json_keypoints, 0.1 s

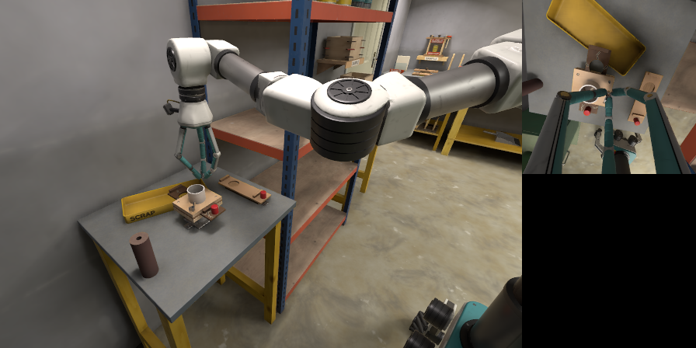R 464 -738 123, 0 0 -100, -100 8 0, 7, tips 0 -11 199, 9 6 199, -8 4 200. Base. Camera 724 -187 476, -56 -65 -51, -76 65 0
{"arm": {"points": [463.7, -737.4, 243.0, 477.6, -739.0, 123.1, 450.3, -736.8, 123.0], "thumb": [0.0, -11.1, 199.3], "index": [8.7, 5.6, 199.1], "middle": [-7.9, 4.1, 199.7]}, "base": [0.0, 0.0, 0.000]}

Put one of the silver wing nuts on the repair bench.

{"arm": {"points": [441.6, -677.3, 249.3, 451.9, -676.3, 129.3, 432.1, -679.0, 129.3], "thumb": [0.0, -6.1, 197.3], "index": [4.7, 0.6, 198.1], "middle": [-3.9, 1.1, 197.7]}, "base": [-0.1, 0.0, 0.000]}
